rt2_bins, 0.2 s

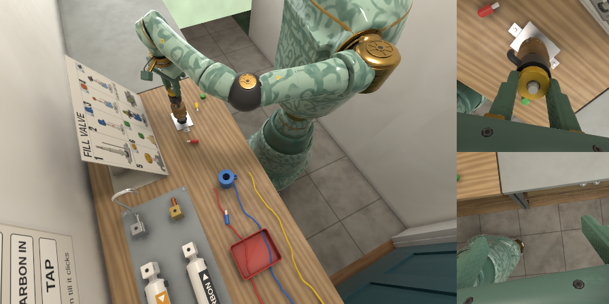R 304 -379 294, 42 10 -90, 30 -95 4, 110. L 560 26 180, -1 -1 -100, 65 -76 0, 33. Base. Camera 497 585 725, -11 -46 -88, -97 22 1

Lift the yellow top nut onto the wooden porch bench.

0 128 128 128 128 128 128 0 128 128 128 128 128 133 255 128 128 128
